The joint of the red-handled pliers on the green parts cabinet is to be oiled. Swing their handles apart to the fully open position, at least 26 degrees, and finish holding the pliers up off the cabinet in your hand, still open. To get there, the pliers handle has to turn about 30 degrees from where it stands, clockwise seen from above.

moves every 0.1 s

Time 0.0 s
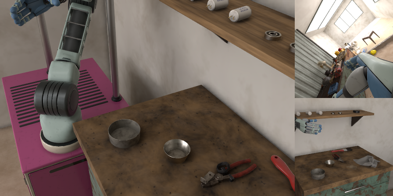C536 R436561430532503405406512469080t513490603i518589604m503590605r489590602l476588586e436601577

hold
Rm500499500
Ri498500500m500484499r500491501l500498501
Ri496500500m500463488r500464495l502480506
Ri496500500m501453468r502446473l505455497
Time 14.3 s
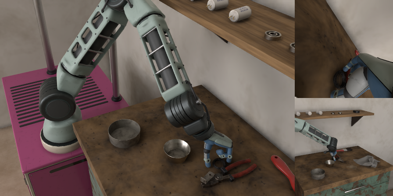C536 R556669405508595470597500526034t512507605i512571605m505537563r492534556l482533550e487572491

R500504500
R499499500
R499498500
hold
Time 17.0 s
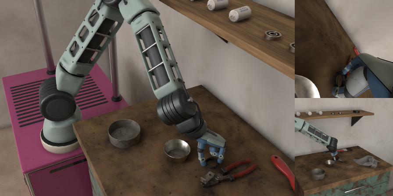C536 R550667403507595470598499521022t513514604i512561605m505537555r492534549l482534544e484570491

R493503494
R496503495
hold
hold
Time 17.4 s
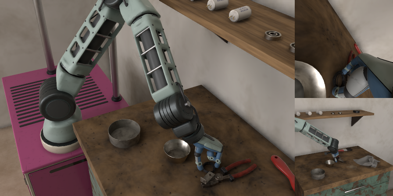C536 R548668401506595470598500519023t513514604i512561605m505538554r491535548l482535543e485570490

hold
Rt500504500i501496500
Rt500501500i500499500
Rt500498500i500501500
Rt500497500i500503500
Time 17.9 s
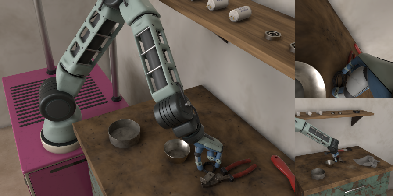C536 R548668401506595470598500519025t513513605i512563606m505538554r491535548l482535543e485570490

Rt500496500i500504500
Ri500504500
Rt500499500i500504500m500499504r500499503l500500502
Rm500500505r500499504l500500503
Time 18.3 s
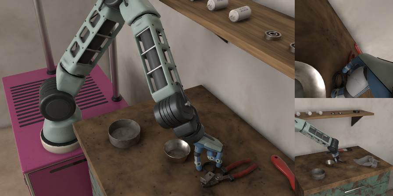C536 R548668401506595470598500519030t513509605i512567605m505537555r491535549l482535544e485570490

Rm500500505r500499503l500499502
Rm500500504l501498503
Rm500499503r500500502l501498503
hold
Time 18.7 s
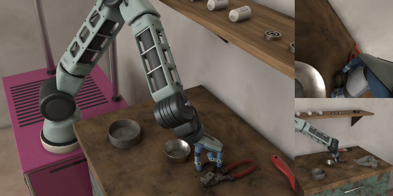C536 R548668401506595470598500519030t513510604i512568606m505537561r491534553l482533548e485570490

Rm500500501
Rm500500501r500500502l500500501
R499496502l500500501
R498490503
R497484504499499499500
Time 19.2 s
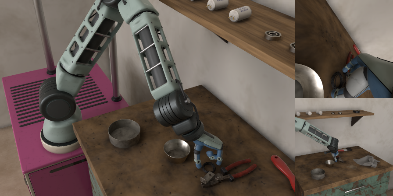C536 R548666402506595470598500520030t513510604i512568606m505536562r491534555l482533550e484569491

R496480503497496498500e481488500
R493481498495492497500
R490488492493487496500
R489493487491484496500
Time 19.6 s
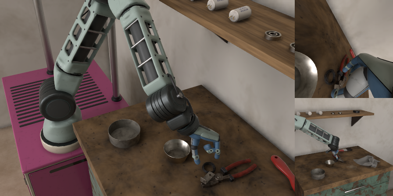C536 R545659400516592463594498534030t513510604i512568606m505536562r491534555l482533550e477565489

R488495485490483495500
R488496485490482494500
R488496485490483495500
R489495486491484496500
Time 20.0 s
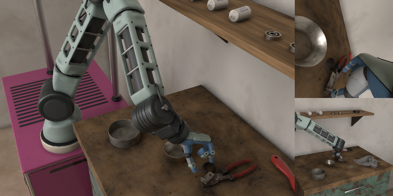C536 R541658392533584456582498558030t513510604i512568606m505536562r491534555l482533550e475564481

R491496489493487496500
R493498492495490497500e499500487
R495498494496493498500
R497498497497496499500
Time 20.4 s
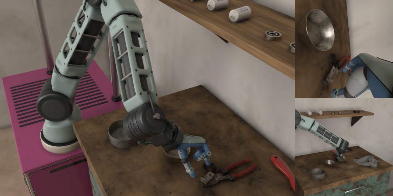C536 R539657389542579455573500569030t513510604i512568606m505536562r491534555l482533550e475564476

hold
hold
Rt500504500i500496500
R500501500t500512500i500488500
R501503499t500512500i500488500
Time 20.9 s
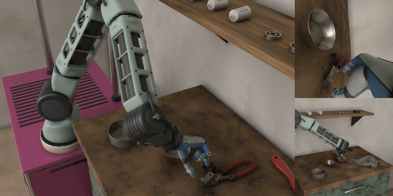C536 R539657389543579455572500569024t513513605i512564606m505536562r491534555l482533550e476564475

R501504499t500510500i500494500
R501503499t500503500i500496500
R501503499i501496499
R501503498t500504499i501491498m500500498r500500499l500500499
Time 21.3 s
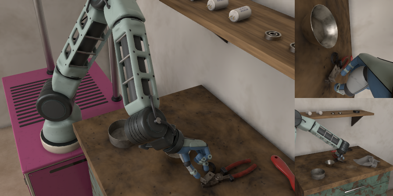C536 R539659388542579455572500569012t513522605i513556606m505536562r491534555l482533550e478566475

R501504498500501500500t500501500i500499500m500501500r500500501l500500501
R501504499t500501500m500500501
R501504500m500500501r500500501l500500501
R501503499
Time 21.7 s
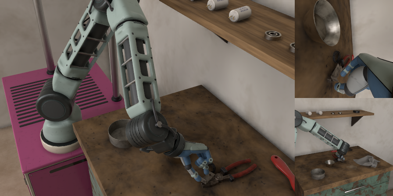C536 R540661387542579455573500568010t513523604i513555605m505537563r491534556l482533550e480567474

R501503499
R501503499
R501504499
R501504499
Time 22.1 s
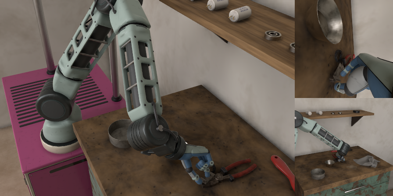C536 R541663386542579455573500568010t513523605i513555606m505537562r491534556l482533550e482569473

R501504500
R500504500
R499504500
R499503501500501499500
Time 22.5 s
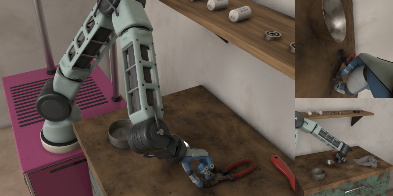C536 R541665386542579455573500568010t513523605i512555605m505537562r491534556l482533550e484570472

R500498501500500500500
R500498501
hold
hold
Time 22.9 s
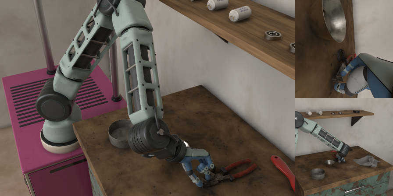C536 R541665386542579455573500568010t513523605i513555605m505537562r491534556l482533550e484570472

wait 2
R499499501500501500500t500505500i501494500
R499498501
Rt500505500i501494500
Rt500505500i501494500
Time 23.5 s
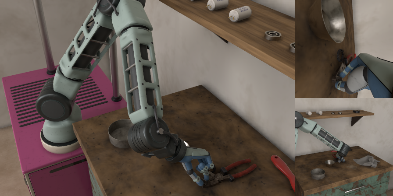C536 R541665386542579455573500568003t513528605i513550606m505537562r491534556l482533550e484569473

Rt500505500i501494500
Rt500505500i501493499
Rt500505500
Ri500498500
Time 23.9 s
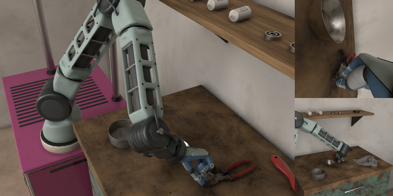C536 R541665386542579455573500568000t513532605i514544606m505537562r491534556l482533550e484569473

Rt500505498i500495498m500500499r500500499l501500499
Rt501506497i501492497m500500497r500500497l501500498
Rt500507497i501492497
Rt501509498m500500497l501500498
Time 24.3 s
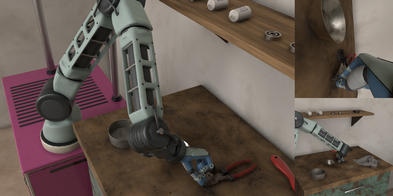C536 R541665386542579455573500568000t513531605i514541605m505537560r491534554l482533549e484570473

Rm500500497r500500498l500500498
Rr500500498l500500498
hold
Rt501510497i501496499m500500498r500501498l500501498
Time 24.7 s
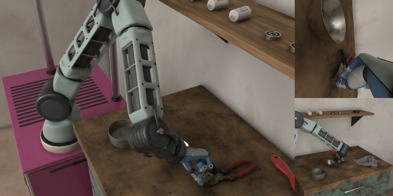C536 R541665386542579455573500568000t512531606i514541605m505537557r492534552l482533547e484569473

R500497501
R500492501
R500488504
R502490512
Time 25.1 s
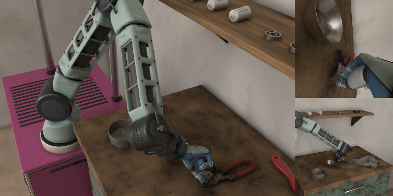C536 R541663387542579455573500568000t512533605i515543605m505537556r492535550l482534545e482568474

R504494519
R504497521
R503500519
R502504513
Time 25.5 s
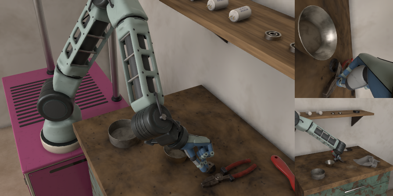C536 R543662395542579455573500568000t512533605i515543606m505537556r492535550l482534545e478566479

R501506506
R500507503
R499506501
R499503500
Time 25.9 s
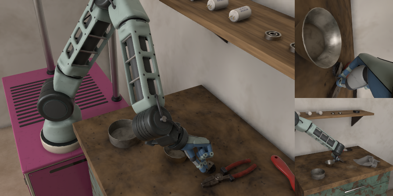C536 R543665396542579455573500568000t512533605i515543606m505537556r492535550l482534545e480567480

Rt502509497
R500499501
hold
hold
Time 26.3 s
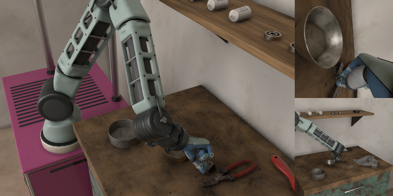C536 R543665396542579455573500568000t513533605i515543606m505537556r492535550l482534545e480567480

Rt501507497
Rt501503499i500498499
Rt500499500i500501500
Rt500498500i500502500
Rt500498500i500504501
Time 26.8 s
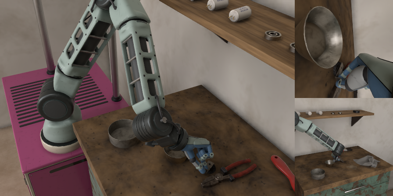C536 R544665396542579455573500568000t513530605i515543605m505537556r492535550l482534545e480567480

Rt500497500i499506501
Rt500493499i498513500m500500503r500500502l500500501
Rm500500505r500500503l500499503
Rt500497500i499508499m500500505
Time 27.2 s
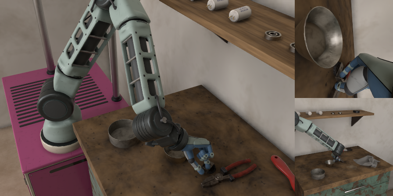C536 R544665396542579455573500568008t512524604i513553606m505536559r492534552l482533547e480567480

Rm500500502l500499503
Rt500502500i499500500m500500502r500500502
Ri500499500
Ri500499500l501500501
Rr500500501
hold
R496494504r500499501e490494500
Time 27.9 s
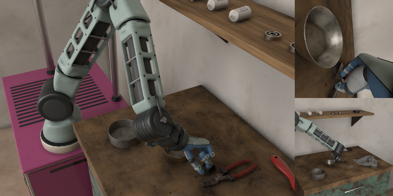C536 R543665396542579455573500568007t512526604i513553605m506536562r492534555l482532550e480567480

R493487507
R494484508504504499500
R498485508509510498500
R504490505513516497500
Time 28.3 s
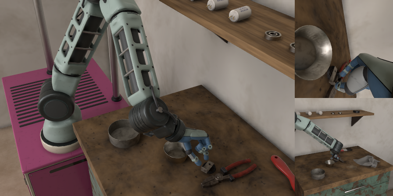C536 R542659400539582458580493560007t512526604i513553605m506536562r492534556l482532550e473563481

R509496500517519497500
R512499498519521497500
R512500498518521497500e504502500
R512500498518521496500
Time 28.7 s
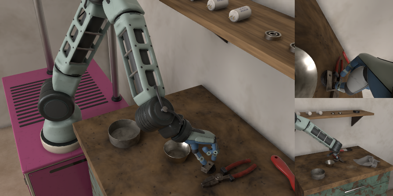C536 R547660399531590471593477527007t512526604i513553605m506536562r492534556l482532550e474563482

R511499498518521496500
R512500498518521497500
R512500498518521497500
R511500498518521496500
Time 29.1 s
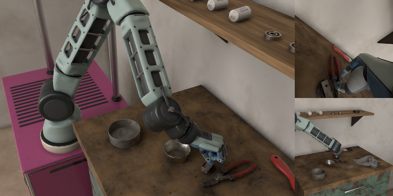C536 R552660398529595487595469489007t512526604i513553605m506536562r492534556l482532550e477565483

R511500498518521496500e502501499
R511500498518521497500e501501498
R510500497518522497500e502501499
R511500498518521496500
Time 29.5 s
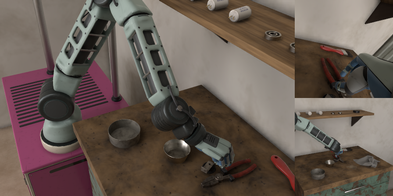C536 R557661397532595504583473451007t512526604i513553605m506536562r492534556l482532550e478565482

R511500498518521496500
R511501498518521497500
R510500498518521497500e509505504
R509500498517520496500e510507506
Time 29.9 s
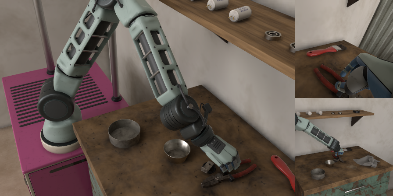C536 R562661397541590518562487422007t512526604i513553605m506536562r492534556l482532550e480567482

R509501499516518497500e507504503
R507500499512514498500e503502499
R504499500508510498500
R502499501504505499500
